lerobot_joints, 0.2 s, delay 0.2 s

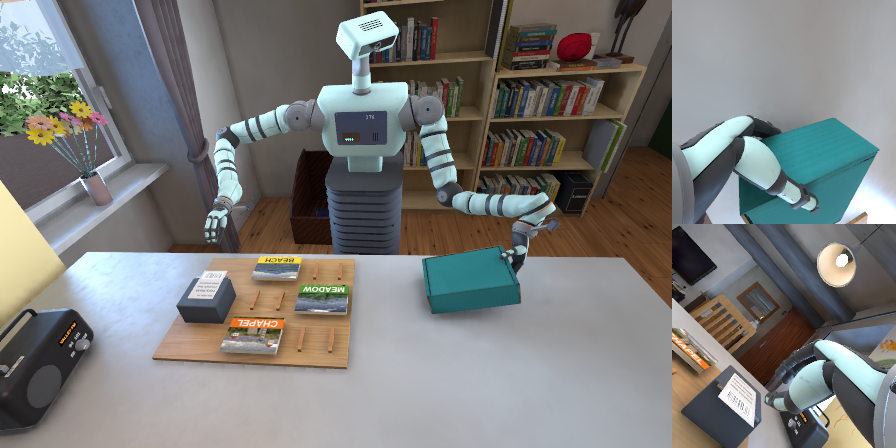R joints 17 80 -31 106 -30 -30 124, 562 -412 915, 70 3 -72, 72 4 70, 23, tips 12 22 105, 18 57 105, 4 57 106. L joints 36 15 55 82 77 -128 137, 536 438 837, 68 -71 -19, 0 -26 97, 75, tips 13 7 104, 18 -81 105, 3 -81 105. Torso joints 226. Base. Camera 1267 132 1494, -80 -18 -57, -17 98 -8
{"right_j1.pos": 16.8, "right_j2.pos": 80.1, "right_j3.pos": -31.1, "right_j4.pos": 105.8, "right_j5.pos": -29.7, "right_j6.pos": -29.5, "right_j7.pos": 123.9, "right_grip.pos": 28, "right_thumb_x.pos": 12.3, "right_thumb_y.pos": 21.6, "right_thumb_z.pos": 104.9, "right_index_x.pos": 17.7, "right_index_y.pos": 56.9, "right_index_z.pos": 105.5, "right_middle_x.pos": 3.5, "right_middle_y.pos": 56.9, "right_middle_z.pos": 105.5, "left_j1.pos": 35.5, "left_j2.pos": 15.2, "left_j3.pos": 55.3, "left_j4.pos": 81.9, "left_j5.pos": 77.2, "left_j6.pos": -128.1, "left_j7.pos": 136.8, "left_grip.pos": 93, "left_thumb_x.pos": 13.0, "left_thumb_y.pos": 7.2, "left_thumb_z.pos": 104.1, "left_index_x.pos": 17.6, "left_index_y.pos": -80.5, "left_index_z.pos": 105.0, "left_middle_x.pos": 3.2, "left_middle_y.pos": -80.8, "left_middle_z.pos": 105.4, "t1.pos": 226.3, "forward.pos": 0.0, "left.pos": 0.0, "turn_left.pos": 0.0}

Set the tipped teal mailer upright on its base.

{"right_j1.pos": 16.8, "right_j2.pos": 80.1, "right_j3.pos": -31.0, "right_j4.pos": 105.8, "right_j5.pos": -29.7, "right_j6.pos": -29.6, "right_j7.pos": 123.9, "right_grip.pos": 28, "right_thumb_x.pos": 12.5, "right_thumb_y.pos": 21.7, "right_thumb_z.pos": 104.9, "right_index_x.pos": 17.7, "right_index_y.pos": 56.9, "right_index_z.pos": 105.5, "right_middle_x.pos": 3.5, "right_middle_y.pos": 56.9, "right_middle_z.pos": 105.6, "left_j1.pos": 35.7, "left_j2.pos": 17.4, "left_j3.pos": 58.0, "left_j4.pos": 73.3, "left_j5.pos": 79.0, "left_j6.pos": -125.4, "left_j7.pos": 133.3, "left_grip.pos": 75, "left_thumb_x.pos": 13.9, "left_thumb_y.pos": -7.0, "left_thumb_z.pos": 106.8, "left_index_x.pos": 17.8, "left_index_y.pos": -68.2, "left_index_z.pos": 105.6, "left_middle_x.pos": 3.3, "left_middle_y.pos": -73.2, "left_middle_z.pos": 105.2, "t1.pos": 226.4, "forward.pos": 0.0, "left.pos": 0.0, "turn_left.pos": 0.0}
